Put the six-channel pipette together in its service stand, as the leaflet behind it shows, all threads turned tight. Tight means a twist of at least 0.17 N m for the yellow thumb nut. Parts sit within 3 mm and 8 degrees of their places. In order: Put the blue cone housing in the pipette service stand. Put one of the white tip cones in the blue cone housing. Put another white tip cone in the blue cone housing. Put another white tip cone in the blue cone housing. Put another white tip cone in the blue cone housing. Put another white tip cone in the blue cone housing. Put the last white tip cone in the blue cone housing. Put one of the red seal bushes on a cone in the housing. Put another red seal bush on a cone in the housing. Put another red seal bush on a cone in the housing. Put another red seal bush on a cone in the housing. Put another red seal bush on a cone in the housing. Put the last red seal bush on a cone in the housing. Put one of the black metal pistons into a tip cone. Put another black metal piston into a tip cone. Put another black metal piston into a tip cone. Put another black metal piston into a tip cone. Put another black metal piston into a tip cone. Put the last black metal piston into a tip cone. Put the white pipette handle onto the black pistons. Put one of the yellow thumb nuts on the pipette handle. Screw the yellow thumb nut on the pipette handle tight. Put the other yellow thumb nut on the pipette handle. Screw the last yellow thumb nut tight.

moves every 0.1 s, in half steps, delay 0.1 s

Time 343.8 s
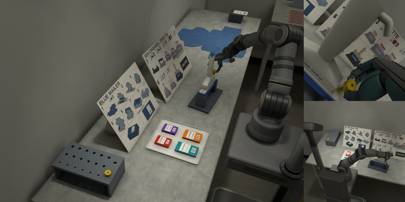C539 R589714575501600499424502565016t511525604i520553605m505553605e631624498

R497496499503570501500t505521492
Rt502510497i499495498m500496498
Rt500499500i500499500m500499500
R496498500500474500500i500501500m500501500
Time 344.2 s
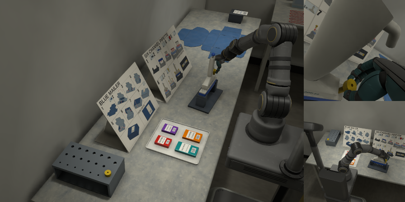C539 R589714575500600500448501585018t511524604i520554605m505554605e624621493

R496500500500432500500t500499500i500501500m500501500
R498498501500394500500t500499500i500502500m500502500
R499496503501370502500t500497500i500503500m500503500
R499496503501360502500t501495500i500505500m500505500
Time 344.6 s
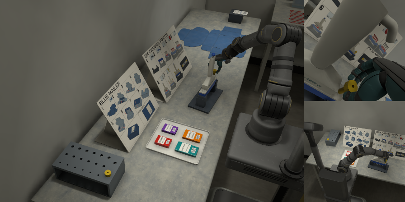C539 R589714575502600499414502552023t511521604i520556605m505557605e634627500

R501496502501354502500t501495500
R503498501499354503500t502497500
R503500501498352501500t501499500
R502502499498354501500t501501500
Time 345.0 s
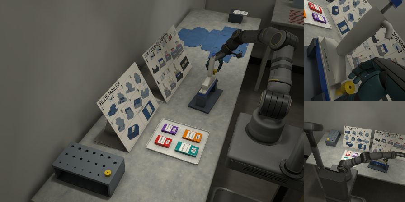C539 R588713575500600501404500473031t513517604i520560605m505561605e636642515

R502502499499354498500t500501500
R501502497497374499500
R500502496497418499500
hold
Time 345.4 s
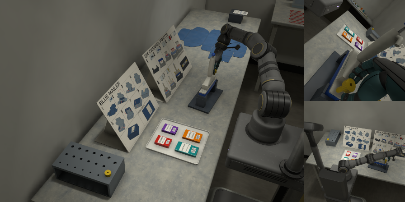C539 R589713575500600500445500416031t513518604i520560605m505561605e622660524

R499498496499486498500
hold
hold
hold
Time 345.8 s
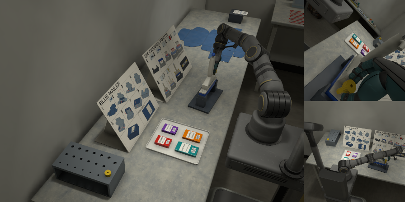C539 R589713575500600500450500413031t513518604i520560605m505561605e620662524

Rt500502500i500498500m501498500
R500500500t500507500i500493500m501493500
Rt500509500i500491500m500491500
R498500501500506500500t500506499i499498499m500498499
R498500501500544500500t501513496i499496498m499496497
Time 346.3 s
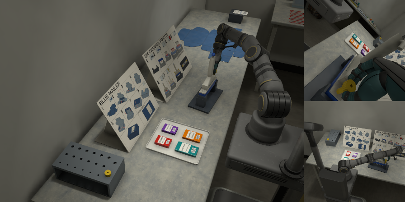C539 R589713575500600500450500413019t513523605i521554605m506555605e620662524

R498500501502590499500t502521492i498492497m499492496
R499498498500626500500t502521492i498490497m499491496
R499498496500642500500i498489497m500490497
R499498496501646502500
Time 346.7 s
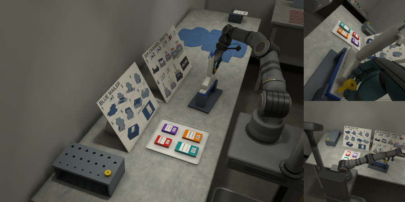C539 R589714575501600500416501446017t512526603i520555604m504555604e633647518

R499498496501648502500t503520493
R499500496500648500500
R501500497500648500500
R499502498500644500500
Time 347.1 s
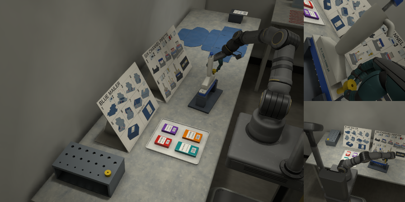C539 R589713575501600500403501525016t511525604i520554605m505554605e636630504

R501502497500638500500
R500500500503602501500
R498498501503560501500t504518494i499492498m500492497
R496498501t502508498i499497499m500497499
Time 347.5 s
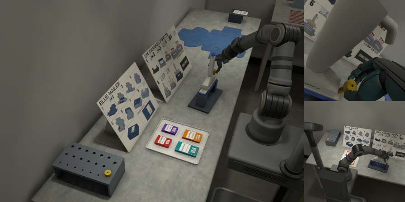C539 R589714575501600499442501582016t511525604i520554605m505554604e625621494

R496498501500504500500t500499500i500501500m500501500
R496500501500468500500
R496500501500426500500t500499500i500502500m500502500
R498500501500388500500t500499500i500502500m500502500
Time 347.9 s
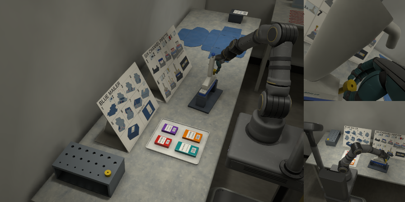C539 R589714575501600499440501580020t511523604i520555605m505556605e628623496

R499496503501366502500t500497500i500504500m500504500
R499496503501356504500i500502500m500502500
R501496504501354504500t499498499
R503500501501352502500
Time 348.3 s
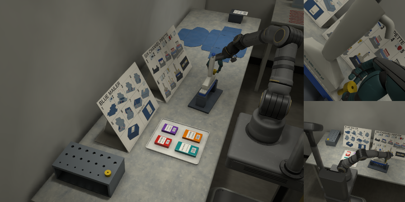C539 R588713575501600500402501520027t512519604i520558605m505559605e638635508

R503500501500352500500
R502502499499352498500
R502502499499354498500m500501500
R501502497497382499500t501500501i500501500
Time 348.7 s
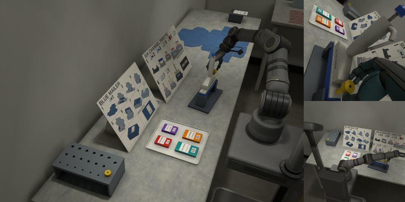C539 R589713575500600501419501441027t511519603i520558605m505559605e629653521

R499502496497426497500t502498501
Rt501504501i500495500m501494500
R499500496499488498500t501510501i500491501m501490501
Rt501504500i499500500m500499500
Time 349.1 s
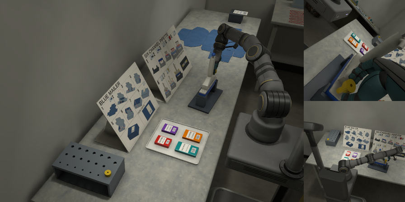C539 R589714575500600500450500413024t512520604i520556605m505557605e620662525

Rt501511497i499497499m499497498
R498500501500528500500t502520493i498493497m499494496
R498500501500572500500t503523491i499490497m500491496
R497498499500614500500t503521492i499490497m500492497
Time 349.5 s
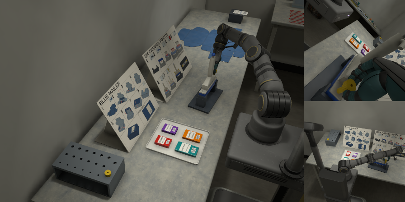C539 R589714575500600500445500417017t512525604i520555605m505553604e624658524

R499498496500638500500t503522492i499488496m500491497e601388434
R499498496500646500500
R499498496500648500500
R499498496500648500500
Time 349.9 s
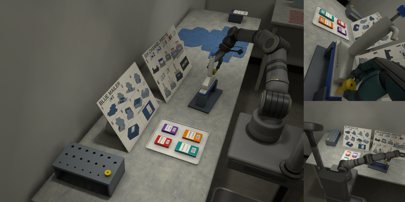C539 R589714575501600500403501475016t512525604i521553605m506553604e638640513

R499498496501650502500
R499500496500648500500
R500502496500644500500
R499500496501620502500t507522492i498490497m499490496
